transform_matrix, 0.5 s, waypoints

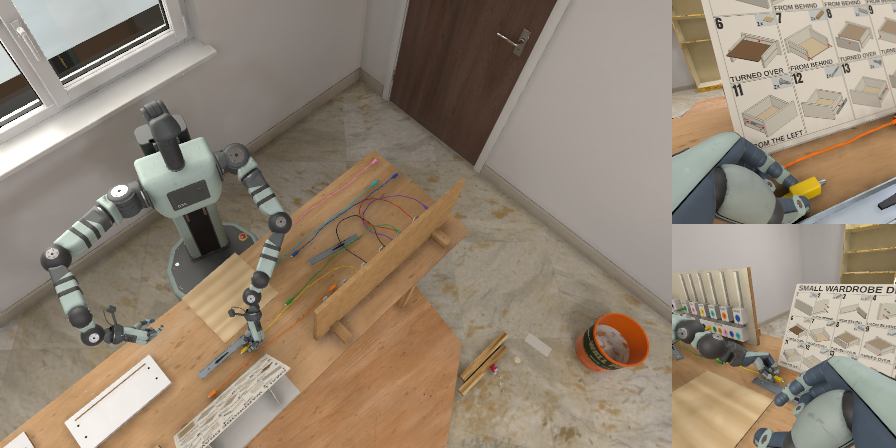R 503 -276 201, -38 69 -62, 87 49 1, 15, tips 12 21 104, 13 59 105, 5 37 62, -8 34 55. L 663 -29 13, 22 -63 -74, -95 -32 -1, 3, tips 13 -28 105, 13 -50 106, 5 -36 63, -8 -34 56. Base. Camera 1209 -30 1892, -41 26 -88, 46 89 5
right matrix: -0.309 0.873 -0.377 0.503 0.536 0.487 0.689 -0.276 0.785 0.011 -0.619 0.201; gripper: 0.015; thumb: 0.012 0.021 0.104; index: 0.013 0.059 0.105; middle: 0.005 0.037 0.062; ring: -0.008 0.034 0.055
left matrix: 0.230 -0.949 0.216 0.663 -0.705 -0.316 -0.635 -0.029 0.671 -0.007 -0.742 0.013; gripper: 0.003; thumb: 0.013 -0.028 0.105; index: 0.013 -0.050 0.106; middle: 0.005 -0.036 0.063; ring: -0.008 -0.034 0.056
base: 0.000 0.000 0.000

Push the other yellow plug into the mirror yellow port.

right matrix: -0.309 0.873 -0.377 0.503 0.537 0.488 0.688 -0.276 0.785 0.010 -0.620 0.201; index: 0.013 0.058 0.105; middle: 0.005 0.036 0.062
left matrix: 0.230 -0.949 0.217 0.654 -0.705 -0.316 -0.635 -0.005 0.671 -0.007 -0.742 0.069; gripper: 0.000; thumb: 0.014 -0.045 0.098; index: 0.016 -0.032 0.098; middle: 0.005 -0.036 0.058; ring: -0.008 -0.034 0.053
